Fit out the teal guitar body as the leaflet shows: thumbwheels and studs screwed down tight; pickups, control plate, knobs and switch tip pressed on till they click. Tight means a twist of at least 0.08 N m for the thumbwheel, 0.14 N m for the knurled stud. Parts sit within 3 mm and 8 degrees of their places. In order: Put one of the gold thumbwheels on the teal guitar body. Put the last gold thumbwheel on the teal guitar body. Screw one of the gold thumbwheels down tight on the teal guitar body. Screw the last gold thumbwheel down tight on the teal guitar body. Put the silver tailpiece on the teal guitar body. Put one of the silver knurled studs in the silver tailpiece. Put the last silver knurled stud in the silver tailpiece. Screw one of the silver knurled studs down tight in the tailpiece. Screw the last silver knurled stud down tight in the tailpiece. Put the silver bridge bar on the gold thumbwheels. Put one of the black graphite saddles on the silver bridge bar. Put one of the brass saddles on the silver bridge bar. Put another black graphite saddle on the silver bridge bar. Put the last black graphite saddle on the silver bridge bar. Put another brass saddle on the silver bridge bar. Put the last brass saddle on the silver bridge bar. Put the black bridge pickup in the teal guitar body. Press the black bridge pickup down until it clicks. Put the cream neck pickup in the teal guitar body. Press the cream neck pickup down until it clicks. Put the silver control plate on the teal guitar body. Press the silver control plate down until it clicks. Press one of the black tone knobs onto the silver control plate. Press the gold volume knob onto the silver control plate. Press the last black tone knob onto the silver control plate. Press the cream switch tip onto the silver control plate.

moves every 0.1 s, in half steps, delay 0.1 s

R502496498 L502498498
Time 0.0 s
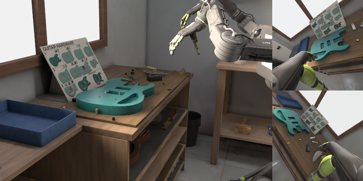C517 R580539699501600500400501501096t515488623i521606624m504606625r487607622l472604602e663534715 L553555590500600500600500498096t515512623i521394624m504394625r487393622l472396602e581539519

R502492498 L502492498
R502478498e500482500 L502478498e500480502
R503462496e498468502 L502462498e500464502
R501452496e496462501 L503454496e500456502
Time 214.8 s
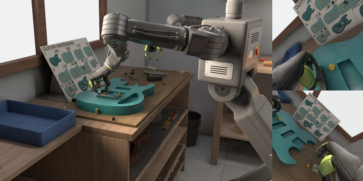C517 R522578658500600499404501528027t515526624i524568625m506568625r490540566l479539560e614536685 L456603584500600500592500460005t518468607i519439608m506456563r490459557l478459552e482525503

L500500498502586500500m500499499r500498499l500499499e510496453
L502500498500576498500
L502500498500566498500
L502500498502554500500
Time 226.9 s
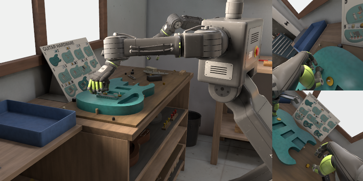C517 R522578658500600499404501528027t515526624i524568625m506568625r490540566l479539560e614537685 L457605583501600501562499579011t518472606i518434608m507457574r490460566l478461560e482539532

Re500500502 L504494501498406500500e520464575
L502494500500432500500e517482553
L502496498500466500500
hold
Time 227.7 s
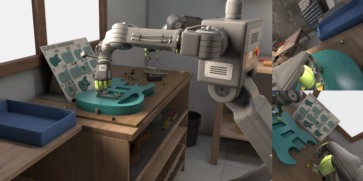C517 R522578658500600499404501528027t515526624i524568625m506568625r490540566l479539560e614537685 L457604584501600500504500600010t517471606i517435608m507457574r490460566l478461560e485534543

Li501505500
Lt500502500i501505500
Lt500500499i500502499
Lt501496498i501505497m500500497r500500497l501499498
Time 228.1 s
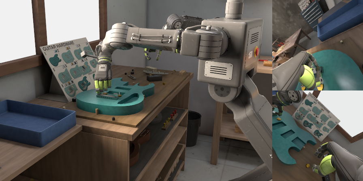C517 R522578658500600499404501528027t515526624i524568625m506568625r490540566l479539560e614537685 L457604584501600500504500600007t518471606i518440608m507457574r490460566l478461560e485534543

Lt501491496i501507495
Lm500500497r500500497l501499497
L501498496502514500500t500491496i501508496m500500497r500500497l501500497
L499498496502546500500m500500497r500500497
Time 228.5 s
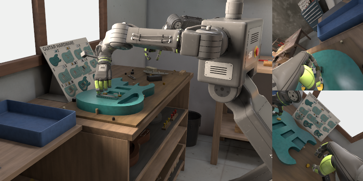C517 R522578658500600498404501528027t515526624i524568625m506568625r490540566l479539560e614537685 L457604584501600501508499600005t518468606i518439607m507457570r490460562l479460556e485534542

L499498496500578500500m500500497r500500497l500500498
L497498496500602500500i502509496m500500497r500500497l500500498e488464452
L497498496500612500500
L497498496502616500500t501492496m500500497r500499497l500499498
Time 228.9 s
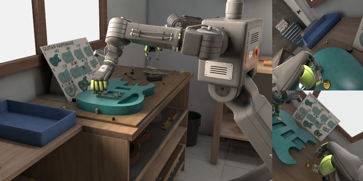C517 R522578658500600498404500528027t515526624i524568625m506568625r490540566l479539560e614537685 L457604584500600500571500571005t517468606i518439608m507456566r490460559l479460554e482527532

L496500497502616500500e491474412
L496500497500616500500
L498500500500616500500m500499498r499499499l500499498
L498500500500616500500e504514392
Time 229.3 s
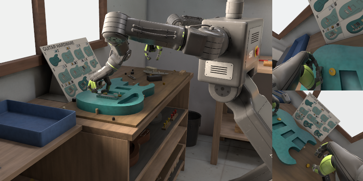C517 R522578658500600499404500528027t515526624i524568625m506568625r490540566l479539560e614537685 L456604583500600500600500491005t518468606i519439608m507456564r490459557l479459552e481523512

R500498498 L498500500500608500500
L500498500502592500500m500499499r500498499
L502500500500580498500e511486465
L502500500500572498500
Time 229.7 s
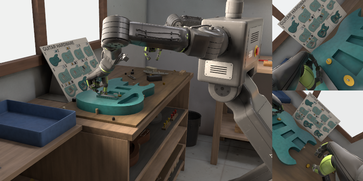C517 R521578658500600499404501528027t515526624i524568625m506568625r490540566l479539560e614537685 L456604584500600500569500428006t518468606i519439608m507455562r490457556l478459551e483524497

L502500500500560500500
L502500500502550500500
L502500500500546500500e497524492
L502500500500546500500e496548485
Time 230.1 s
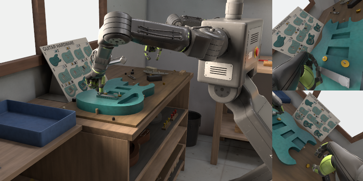C517 R522578658500600499404501528027t515526624i524568625m506568625r490540566l479539560e614537685 L456604584500600501535501406006t517468606i519439608m507455562r490457556l478459551e483524495

L502500500500552500500e495566489
Re498502502 L502500500500562500500e497578496
Re498500502 L504500501500568500500e496578512
L504498501500572500500e496574528
